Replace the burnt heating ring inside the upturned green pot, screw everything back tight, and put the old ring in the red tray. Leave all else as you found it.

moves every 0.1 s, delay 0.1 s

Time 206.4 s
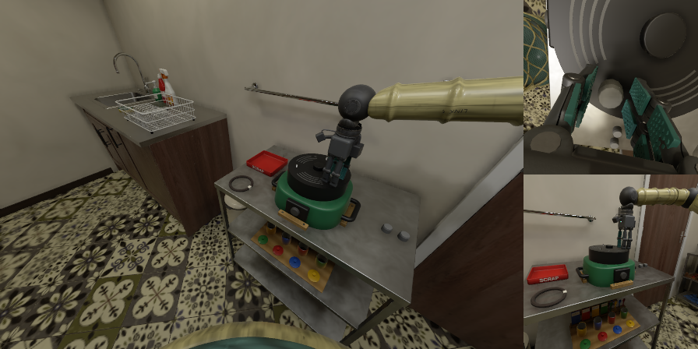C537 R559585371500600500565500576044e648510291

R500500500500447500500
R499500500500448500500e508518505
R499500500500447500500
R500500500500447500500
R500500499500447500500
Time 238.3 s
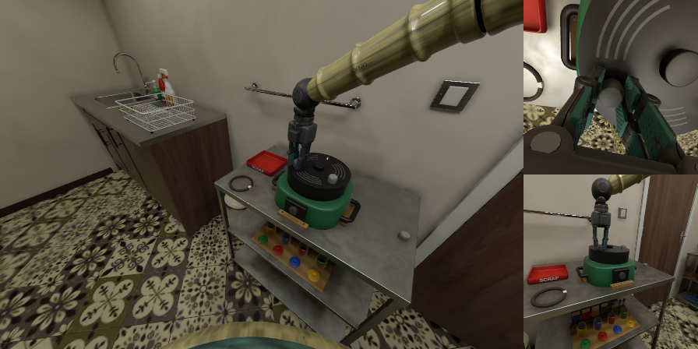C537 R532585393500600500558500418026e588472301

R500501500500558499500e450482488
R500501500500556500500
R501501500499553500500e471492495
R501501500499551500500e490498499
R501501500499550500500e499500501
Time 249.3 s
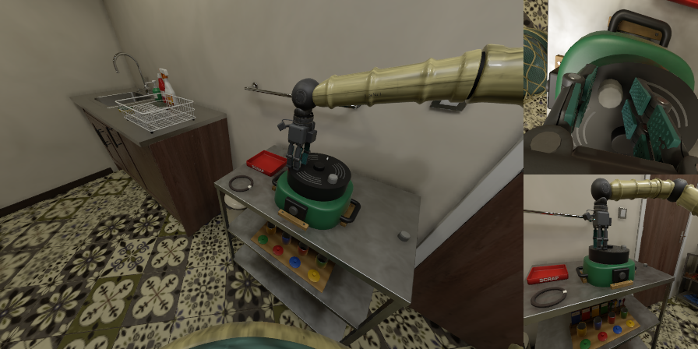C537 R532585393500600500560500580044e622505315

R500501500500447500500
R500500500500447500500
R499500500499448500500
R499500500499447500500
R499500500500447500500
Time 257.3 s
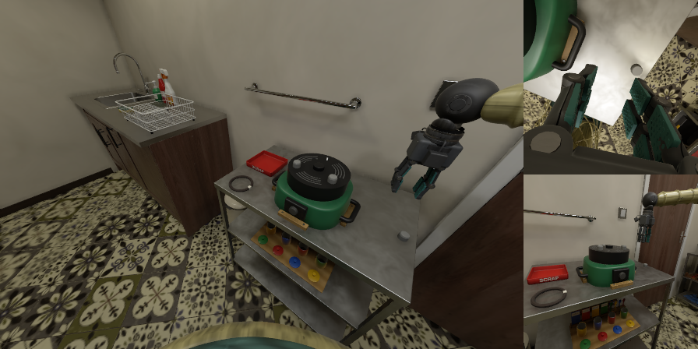C537 R606580348499600501591501460044e661504245

R529546482500459499500
R520553488499460499500
R511554493499460499500
R504549497500459499500
R501538498500464500500
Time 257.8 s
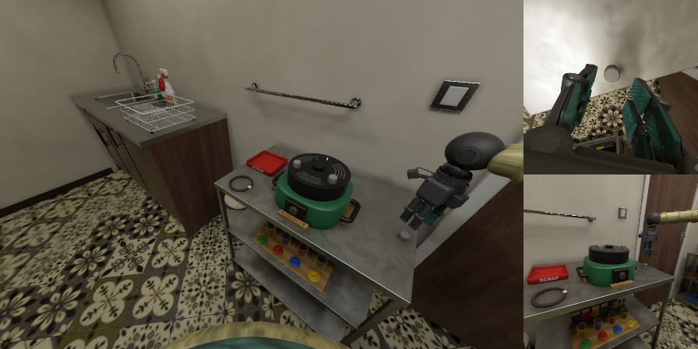C537 R618606341500600500594500534044e676532236

R500521499500478500500
hold
hold
hold
hold
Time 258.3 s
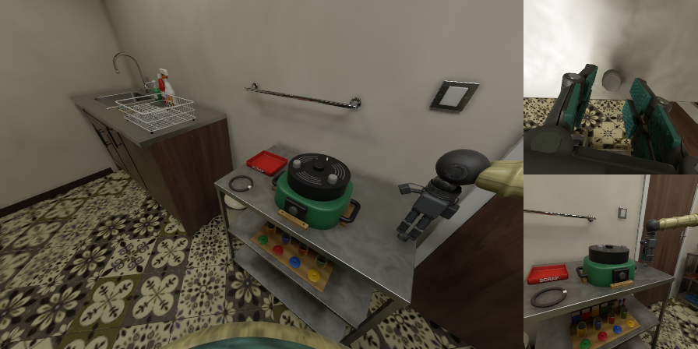C537 R618614341500600500581500558044e677537238

R500502500500499500500
R500513500500492500500
R500524500500486500500
R501524500500489500500
R500517500500496500460
R499508500501499500460
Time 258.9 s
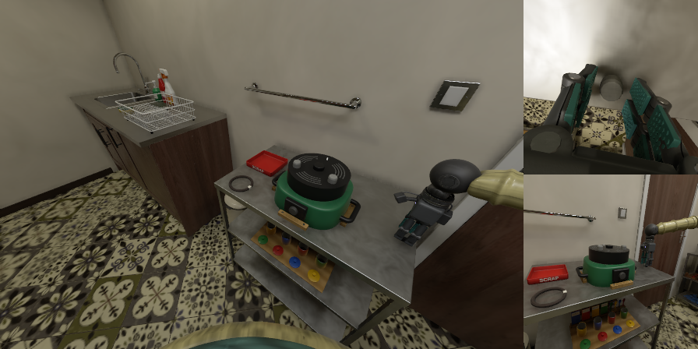C537 R618623341500600500572500570043e678539239

R499502500500500500462
R500500500500500500500
hold
hold
hold
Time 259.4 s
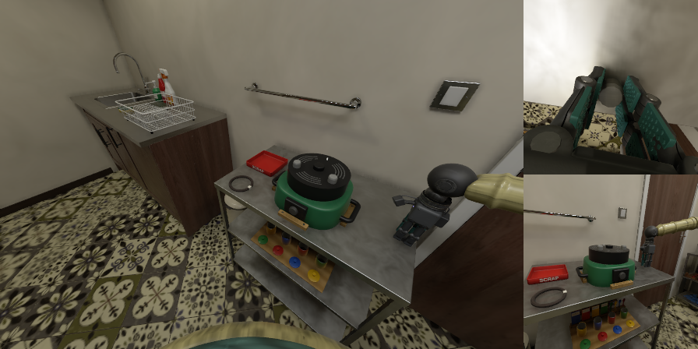C537 R619624341500600500571500570026e678540239

hold
R499486500
R499470500500498500500e500498493
R499454500500484500500e502507493
R498445501500468500500e503511497
R495442506500460500500e498495506
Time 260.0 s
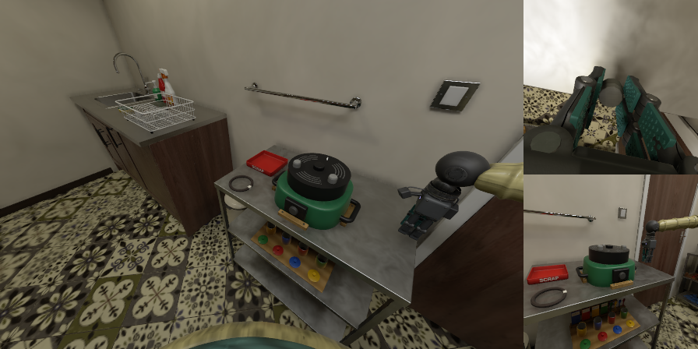C537 R618612341500600501564500577026e679540237

R489441513500456499500e491474515
R479446522500455499500e485461526
R471454531499455500500e480457536
R465468538499455500500
R462481543500455500500
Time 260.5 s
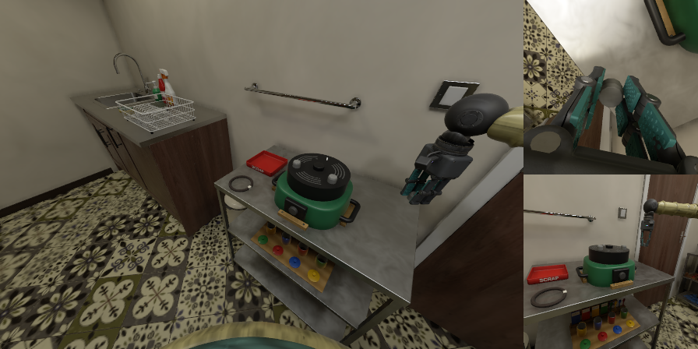C537 R610583350500600500489500599026e673527247

R460490546501455501500
R458497547501455501500
R457500547501455500500
R457501547501455500500
R458502546501456501500
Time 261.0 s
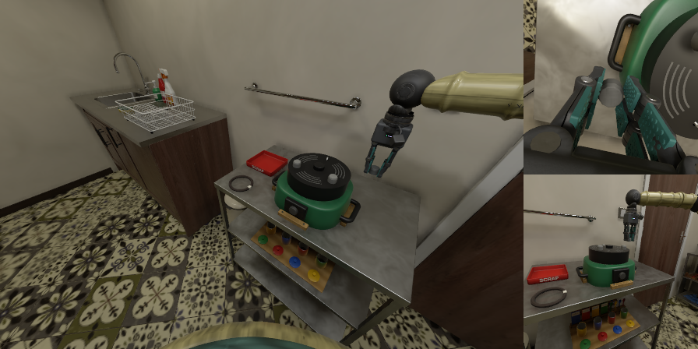C537 R589577374501600499418501557026e658513276

R459502546501456501500
R459502547501455501500
R460501545501456501500
R472501531501468500500
R485501517501479500500
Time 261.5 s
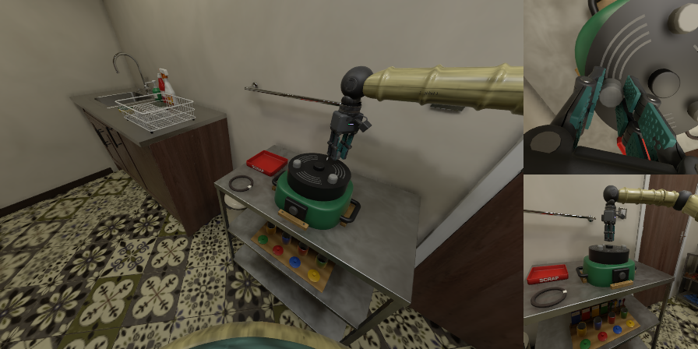C537 R567578399500600499403500477026e641514304

R492500510501484500500
R493501509501485500500
R491501510500485500500e497512512
R491500508500487500500e502528517
R496501505500492500500e504525512
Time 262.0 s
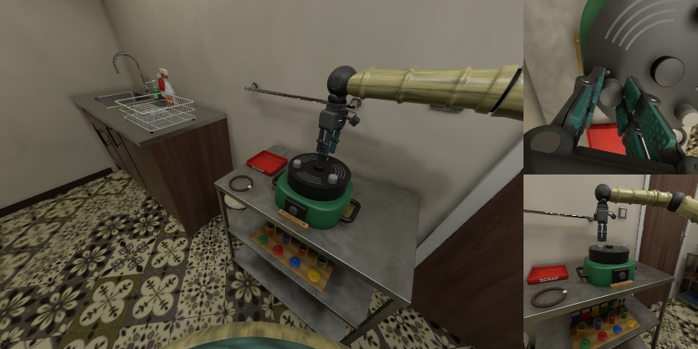C537 R560578406500600500416500446026e636518312

R500501502
hold
hold
hold
R501501499
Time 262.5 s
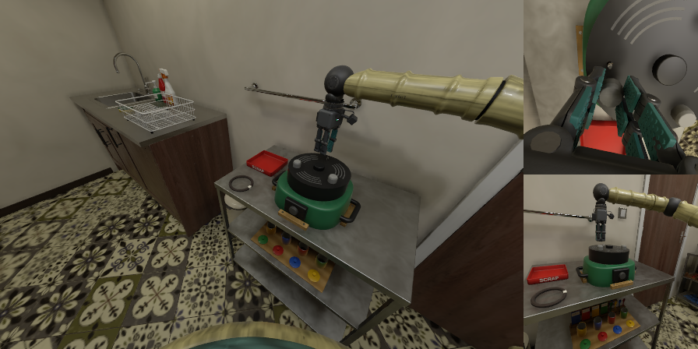C537 R559578408500600500420500440026e637524316

R509502493
R516504488e517508488
R513505491e514509491
R504506497
R499506501
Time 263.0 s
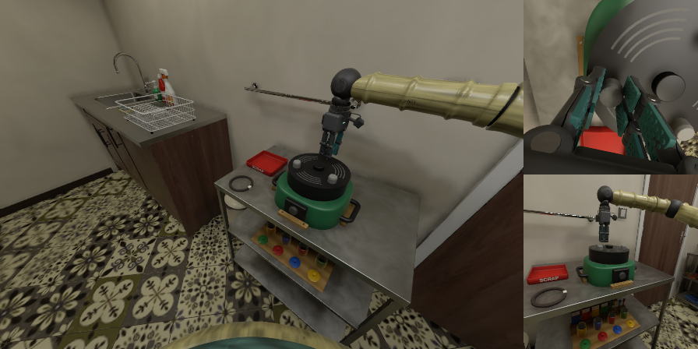C537 R564580404500600500420500440026e641527312

R498505500
R500504499
R500504500
R500504500
R499504500
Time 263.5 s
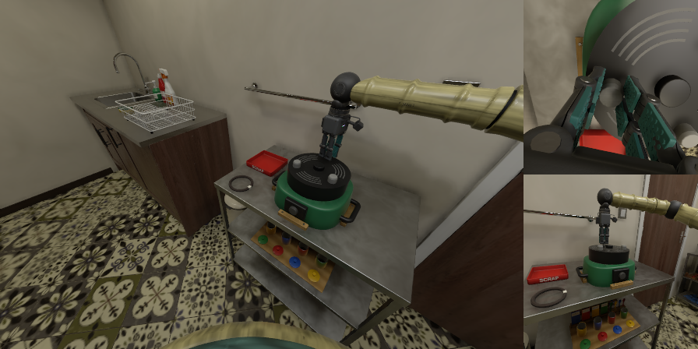C537 R564582404500600500420500440026e642528312

hold
hold
hold
R499501500
R500504500500504500500
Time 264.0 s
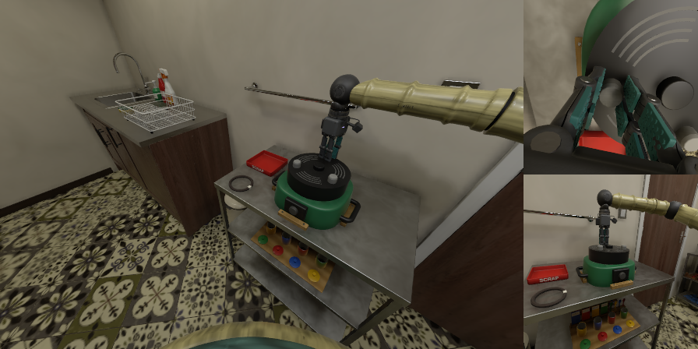C537 R564584404500600500420500440026e642528313

R500503500500522500500
R499503500500541500500
R499503500500550500500
R499503500500553500500
R499503500501554500500
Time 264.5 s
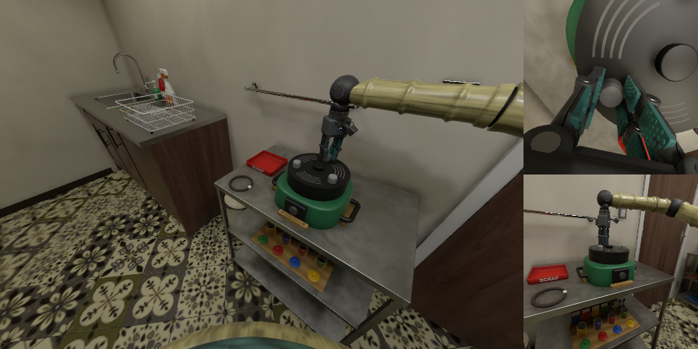C537 R564584404500600500400500497026e641525312

R499503500501553500500
R499503500500553500500
R499503500500553500500
R499503500500553500500
R499503500500554500500
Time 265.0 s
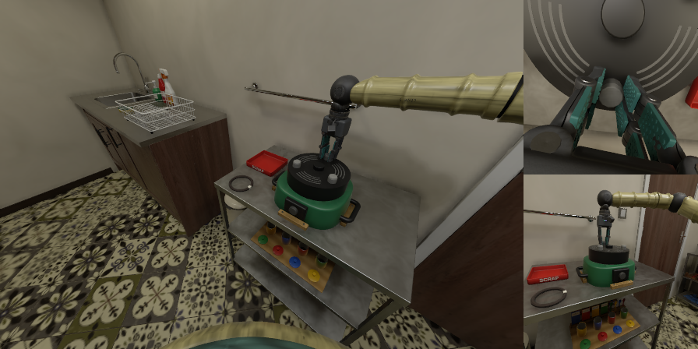C537 R564584404500600500442500582026e638517310

R499503500500553499500
R499503500500553499500
R499503500500553500500
R499503500500553499500
R499503500500555499500
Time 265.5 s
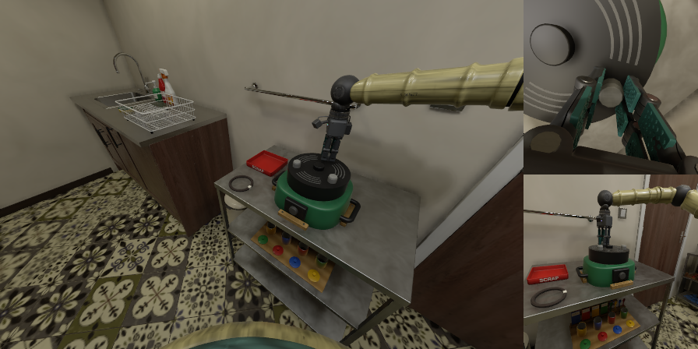C537 R564584404500600500536500593026e634509307

R499503500500556500500
R499503500500555500500
R499503500500556499500
R499503500500556499500
R499503500500556500500
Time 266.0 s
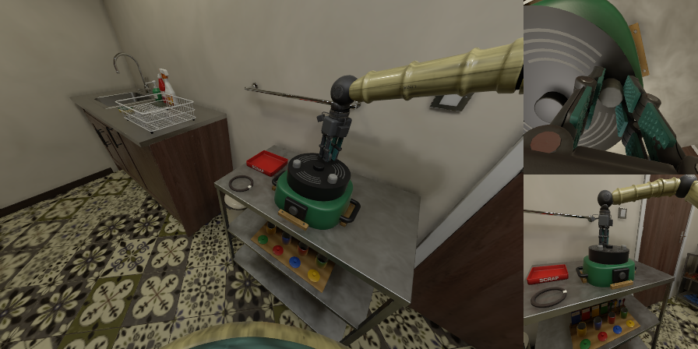C537 R564584404500600500599500517026e627498305

R499503500500558500500
R499503500499558499500
R499503500499559500500e469474496
R499502500500558500500
R499502500500558499500
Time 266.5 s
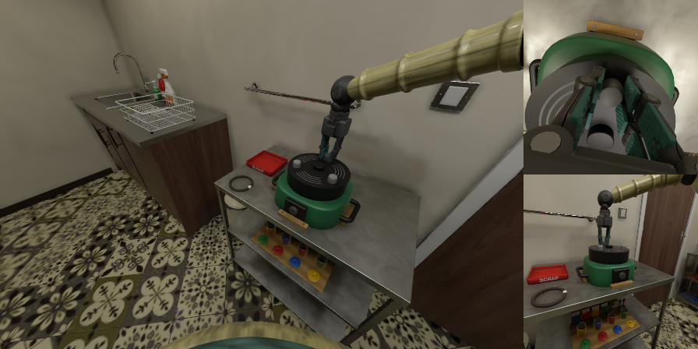C537 R564584404500600500562501421026e614486302

R499502500499558500500
R499502500499559500500
R499502500499558499500
R499502500499557500500e454481498
R499502500499556500500
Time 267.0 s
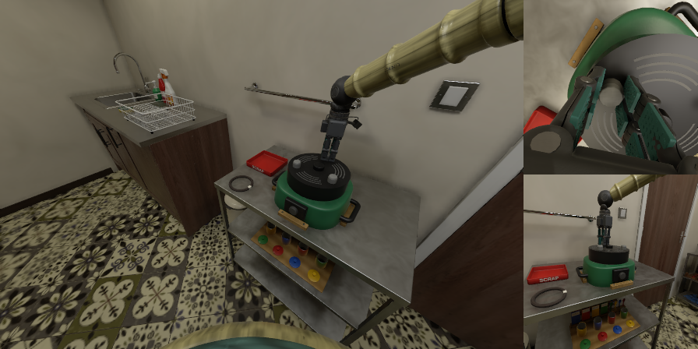C537 R564584404500600501450500414026e590472300

R499502500499553500500
R499502500499545500518e475494501
R499502500499525500500
R500502500499508500500
hold
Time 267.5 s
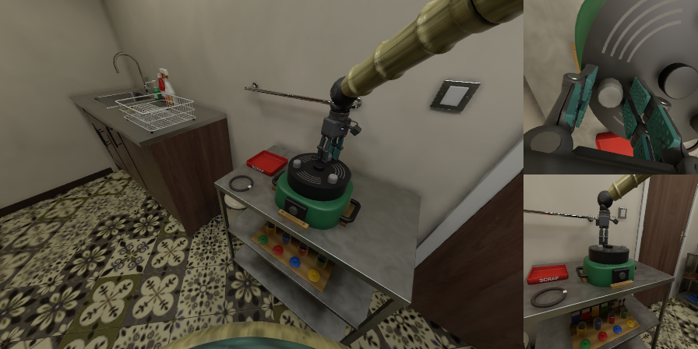C537 R564585404500600500409500460044e578468299

R499499499
hold
R500500500
hold
hold
R500500500500476500500
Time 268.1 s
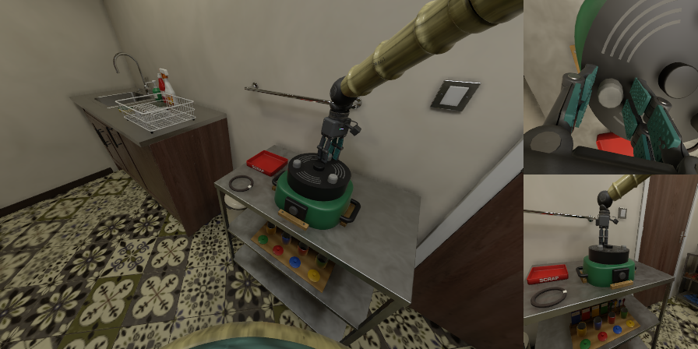C537 R564585404500600500408500460044e578468300

R500500500500452500500
R501500500500443500500
R500500500500442500500
R499500499500443500500
R500500500500443501500
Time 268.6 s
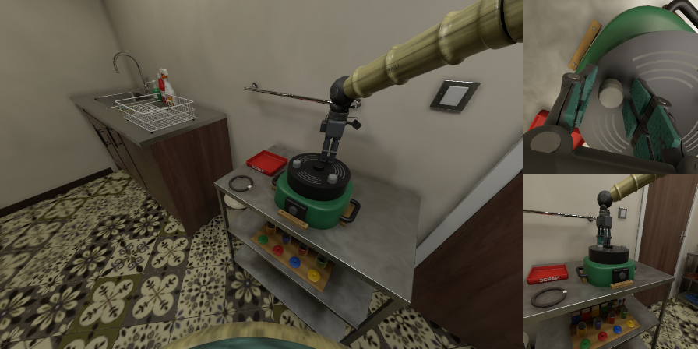C537 R564585404501600500475500403044e596475300

R500500500500443501500
R500500500500444500500
R499500499500443500500e528522505
R499500500500442500500
R500501500500442500500
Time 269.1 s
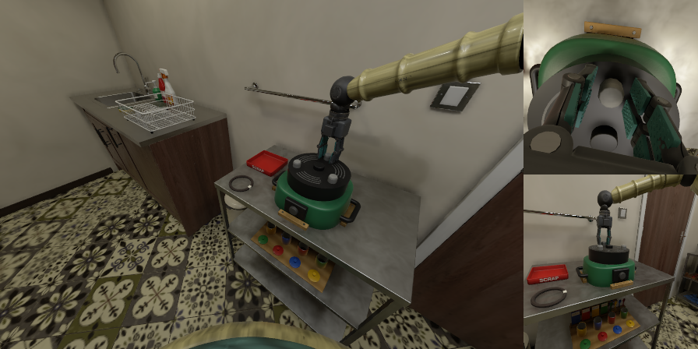C537 R564585404500600500573500432044e616487302

R500501500500442500500
R499500500499444500500
R499500500499445500500
R499500500500446501500
R500500500500445501500
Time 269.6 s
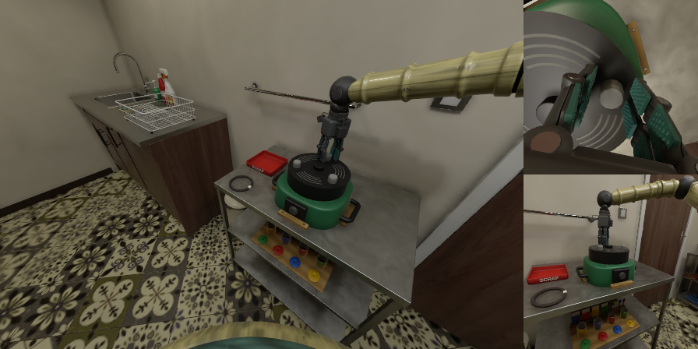C537 R564585404500600500595500531044e628500305

R500500500500446500500
R499500500500445500500
R499500500500446500500
R500500499500447500500
R500500500500447500500
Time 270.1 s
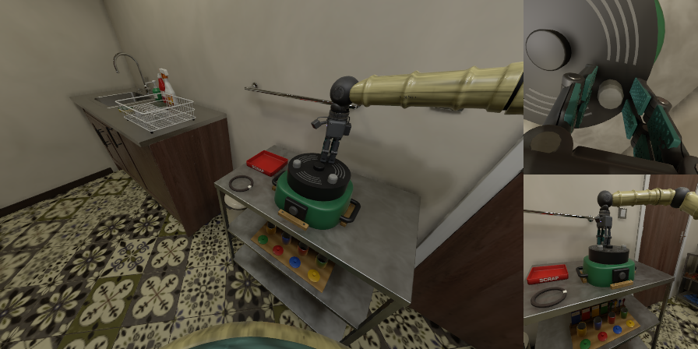C537 R564585404500600500523500597044e635511308

R499500500499448500500
R499500500500448500500
R499500500500448500500
R500500500500448500500
R499500500500448500500
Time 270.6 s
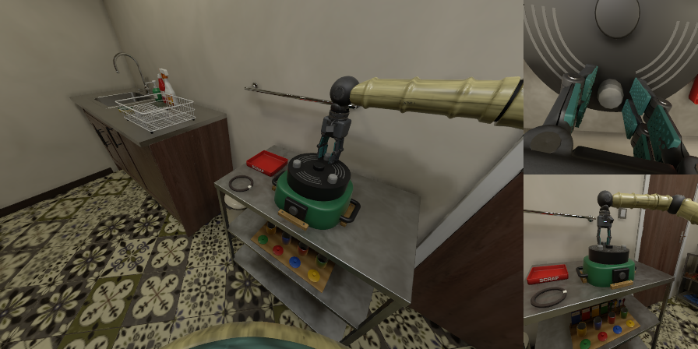C537 R564585404500600500431500573044e639520310

R499500500500448500500
R500500500500448500500
R500500500500447500500
R500500500500448500500
R499500499500448500500
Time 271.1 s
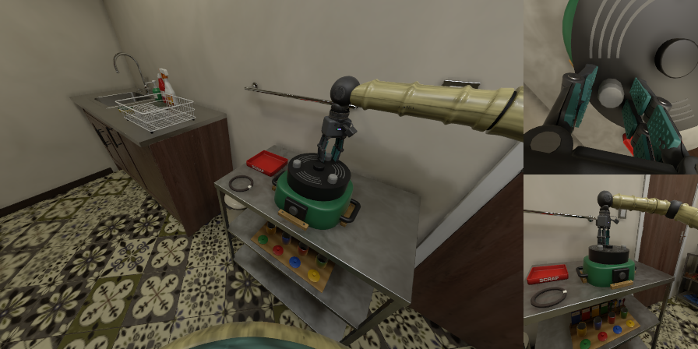C537 R564585404500600500402500483044e642527312

R499500500500460500500
R499500500500480499500
R499500500500495499500
hold
hold
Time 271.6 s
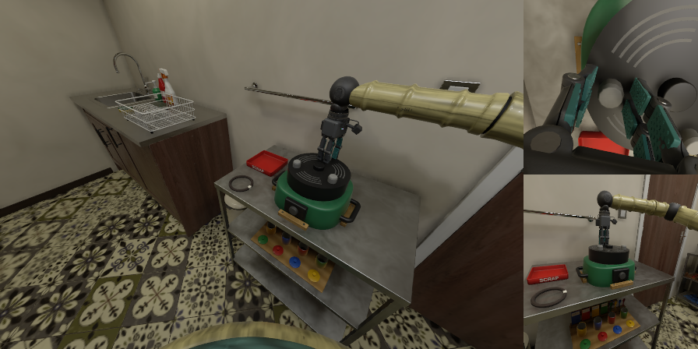C537 R564585404501600500420501440044e643530313

R500499500
R500498500500500500460
R499498499500500500460
R499499499500500500460
R500500500500500500468
hold
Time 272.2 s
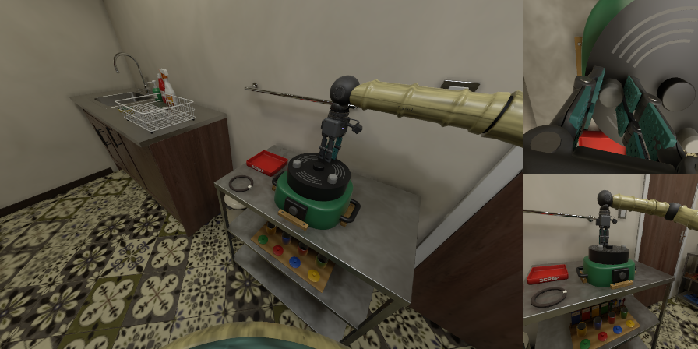C537 R564584404500600500420500440027e643530313

R499500500
R499500500500504500500
R499500500500522500500
R499500500500541500500
R499500500500550500500
R499500500500552500500
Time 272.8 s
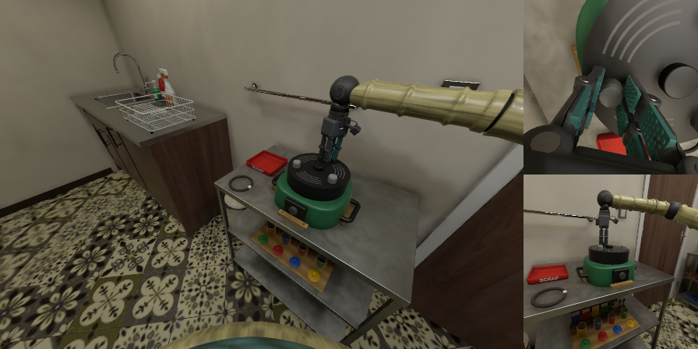C537 R564584404500600500405500468027e642528312

R499500500500553500500
R500500500500552500500
R500500500500552500500
R499500500500553500500
R499500500500552500500
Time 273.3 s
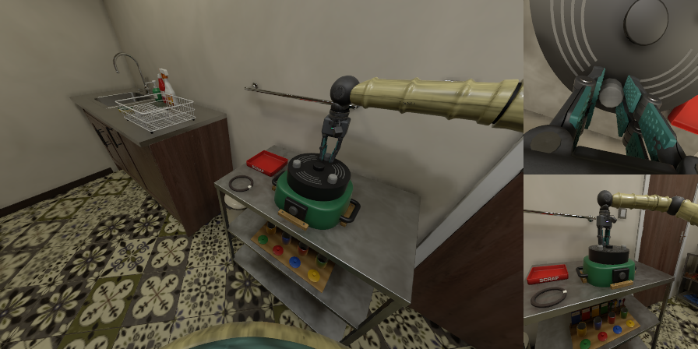C537 R564584404500600500421500562027e640521310

R499500500500553499500
R499500500500552499500
R499500500500552499500
R500500500500552499500
R500500500500553499500
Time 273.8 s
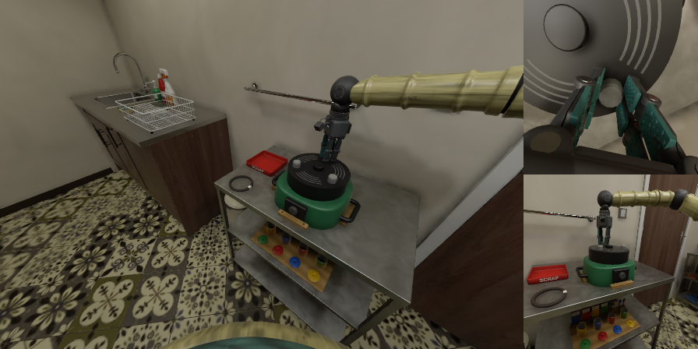C537 R564584404500600500508500600027e636513308

R500500501500554499500
R500500501500555499500
R500500501500555499500
R500500501500554499500
R500500501500554499500
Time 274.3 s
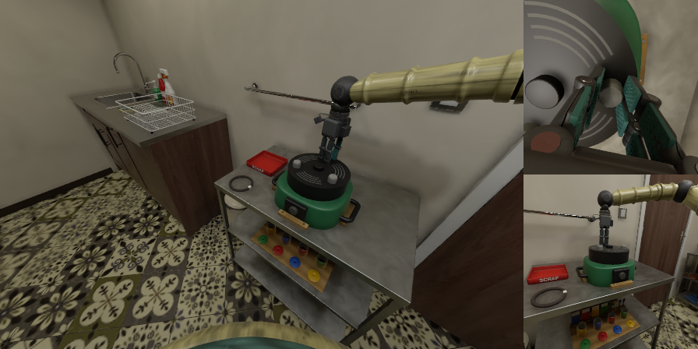C537 R564585404500600500589500545027e630503306

R500500501499555499500
R500500501499555500500
R500500501500555499500
R500500501500556499500
R500500501500557499500e470474495
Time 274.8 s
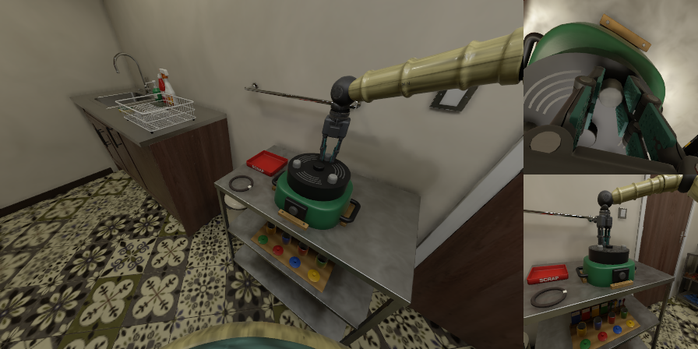C537 R564585404500600500585501447027e621492303

R500500501499557499500
R500500501499558500500
R500500501499558500500
R500500501499558499500e459477497
R500500501499558499500
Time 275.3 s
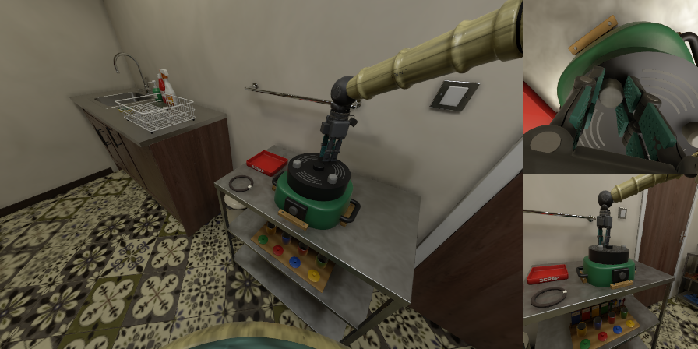C537 R564585404499600501493501400027e605479301

R500500501499557499500
R500500501499558500500
R500500501499547500517
R500500501499524500500
hold
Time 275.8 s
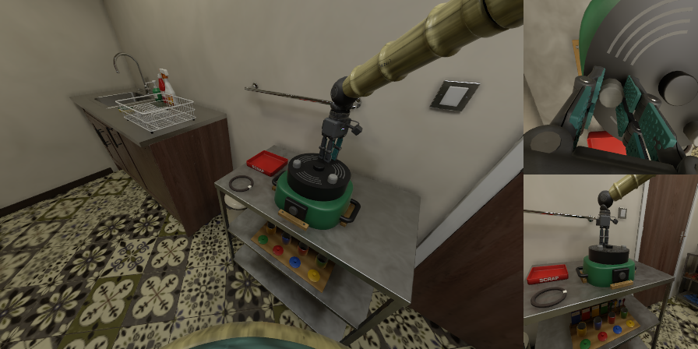C537 R564585404500600501411500455028e583470299

hold
hold
hold
hold
hold
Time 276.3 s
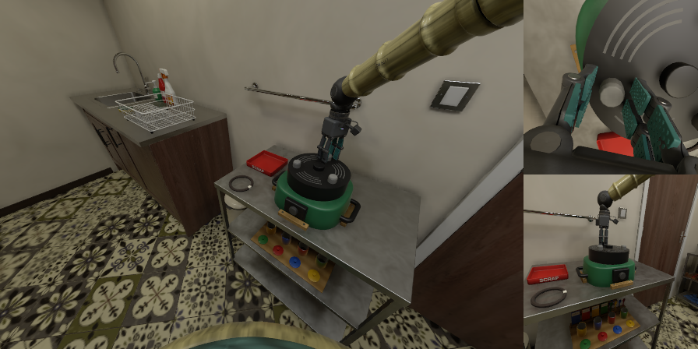C537 R564585404500600500408500460044e582469300

R500500499500476500500e515504500
R500500499500452500500
R501500500500443500500
R501500501500442500500
R499500500500443500500
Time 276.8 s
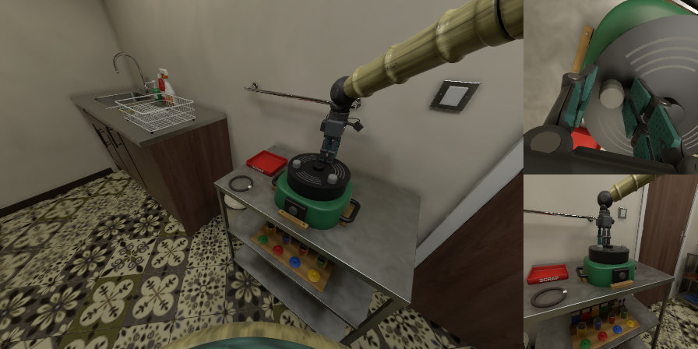C537 R564585404500600500454500411044e593474300

R499500500500443500500
R500500500500443500500
R500500500500443501500
R499500499500442501500e529523504
R500500499500443500500
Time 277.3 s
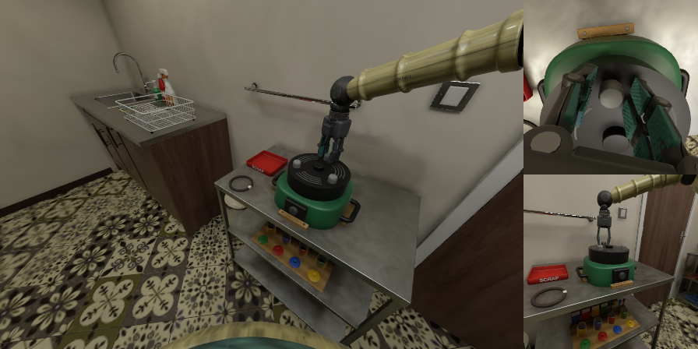C537 R564585404500600500557500418044e614486302

R499500500500443500500
R499500500500444500500
R500501500500445500500
R499500500500445500500
R499500500500446500500
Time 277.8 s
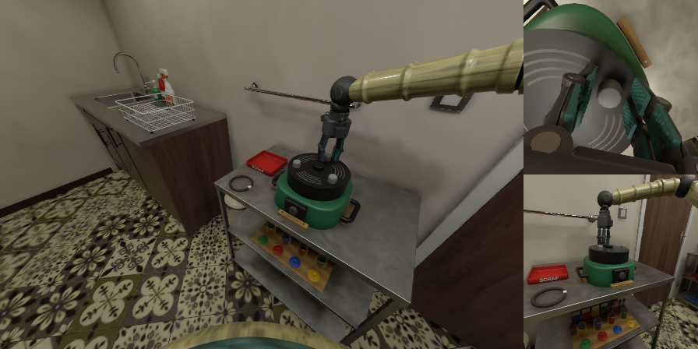C537 R564585404500600500600499510044e627498305

R499500500499446500500
R500500500499446500500
R500500500500446501500
R499500499500446501500
R499500499500447500500
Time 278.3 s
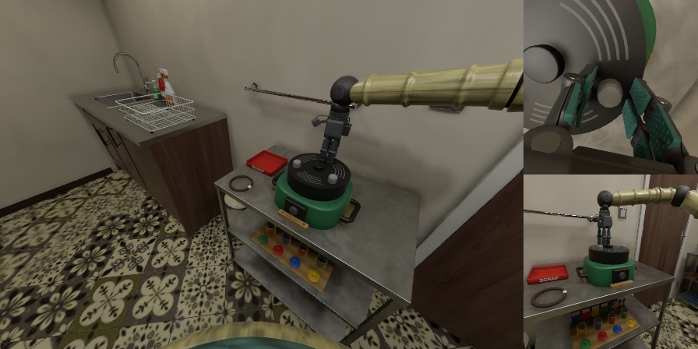C537 R564585404500600500535500594044e636512308

R499500500500447500500
R499500500500447500500
R500500500500448500500
R500500500500448500500
R499500500500448500500
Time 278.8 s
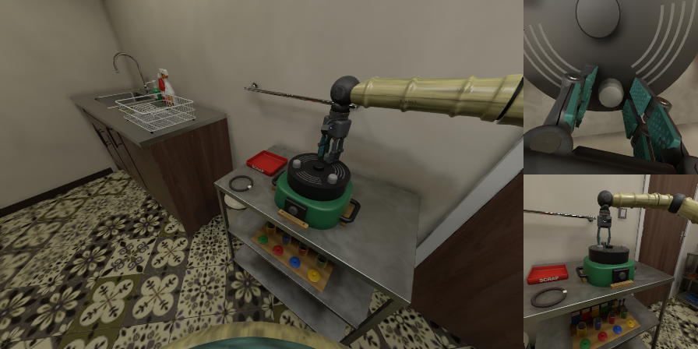C537 R564585404500600500449499586044e639518310

R499500500500447500500
R500500500500448500500
R500500500500448500500
R499500500500447500500
R499500500500448499500
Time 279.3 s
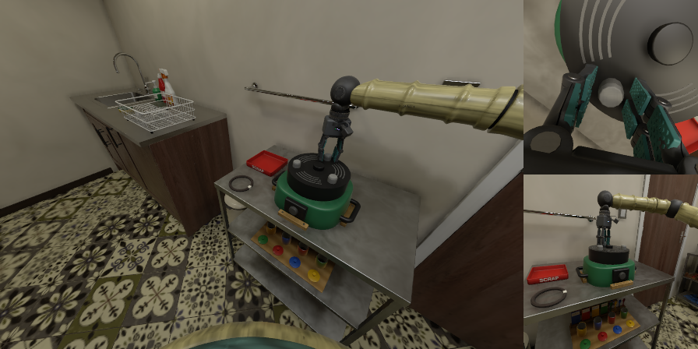C537 R564585404500600500400499504044e642526311

R499500500500448499500
R499500499500457500500
R500500499500478500500
hold
hold
